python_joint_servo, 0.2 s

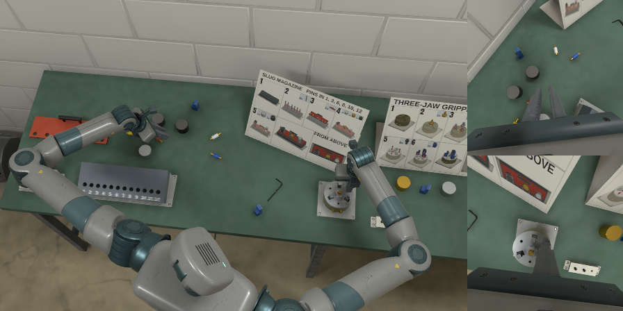R joints 70 38 -76 91 -106 92 28, 648 -233 92, 0 -1 -100, 40 -92 1, 0. L joints 46 84 -60 114 -99 54 -1, 530 475 122, 36 -21 -91, -50 -86 0, 19. Torso joints 828. Base. Camera -92 -251 1846, 35 23 -91, 46 -88 -5
right.servo_j([1.226, 0.655, -1.329, 1.583, -1.848, 1.602, 0.482])
right.gripper.move(0.000)
left.servo_j([0.801, 1.468, -1.041, 1.989, -1.730, 0.949, -0.014])
left.gripper.move(0.019)
torso.move(0.828)
base.move(0.000, 0.000, 0.000)

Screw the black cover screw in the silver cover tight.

right.servo_j([1.198, 0.649, -1.337, 1.562, -1.871, 1.575, 0.518])
left.servo_j([0.807, 1.459, -1.039, 1.982, -1.729, 0.961, -0.014])
torso.move(0.827)
